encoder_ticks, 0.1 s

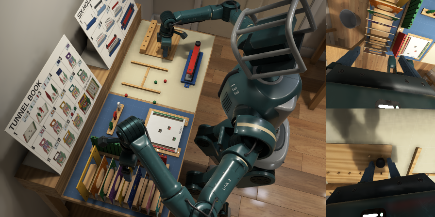R joints 54 61 -58 98 -106 91 18, 457 -344 826, 1 1 -100, -25 97 1, 37. L joints 110 72 -82 105 -76 115 -143, 384 372 1084, -1 0 -100, 0 -100 0, 110. Torso joints 347. Base. Camera 223 770 2067, 11 -53 -84, -97 -26 4
2657,2737,1390,3163,836,3083,2252,37,3304,2866,1112,3241,1189,3354,416,110,347,0,0,2048

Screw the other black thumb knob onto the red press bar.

2655,2735,1388,3159,833,3080,2252,37,3304,2867,1111,3241,1189,3354,416,110,347,0,0,2048
